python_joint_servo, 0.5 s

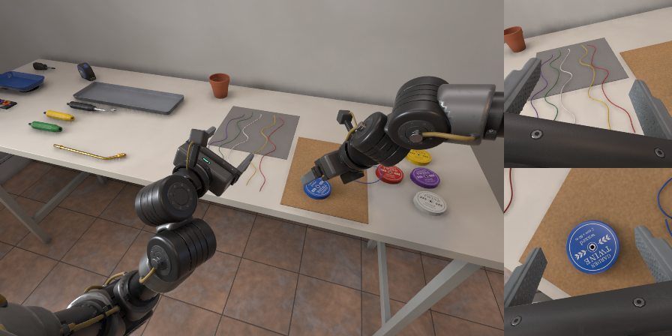R joints 104 14 -112 95 -46 -8 -52, 619 -11 64, 38 36 -85, 68 -74 -1, 92. L joints 22 12 -37 142 67 -70 120, 551 199 155, 97 -14 -17, -20 -91 -37, 92. Torso joints 667. Camera 130 24 515, 70 21 -69, 28 -96 0
right.servo_j([1.813, 0.247, -1.948, 1.653, -0.797, -0.135, -0.900])
right.gripper.move(0.092)
left.servo_j([0.381, 0.217, -0.647, 2.470, 1.163, -1.228, 2.101])
left.gripper.move(0.092)
torso.move(0.667)

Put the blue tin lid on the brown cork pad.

right.servo_j([1.967, 0.342, -1.902, 1.820, -0.880, -0.061, -0.800])
left.servo_j([0.387, 0.232, -0.662, 2.467, 1.166, -1.225, 2.120])
